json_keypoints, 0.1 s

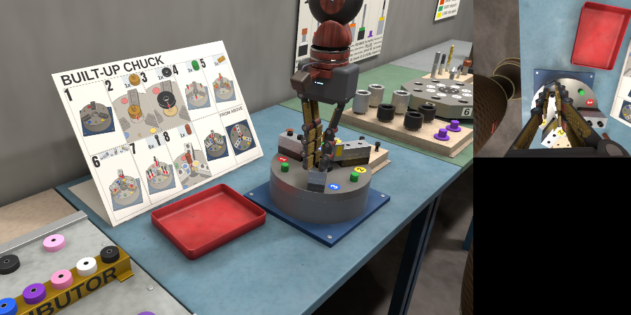R 393 298 151, -1 0 -100, 95 33 -1, 13. Camera -93 780 507, 75 -47 -47, -53 -85 1
{"arm": {"points": [393.9, 297.9, 271.1, 377.5, 292.7, 151.2, 408.5, 303.3, 151.0]}}

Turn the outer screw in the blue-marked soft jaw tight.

{"arm": {"points": [391.4, 296.8, 272.4, 370.7, 285.9, 152.4, 411.9, 308.7, 152.5]}}
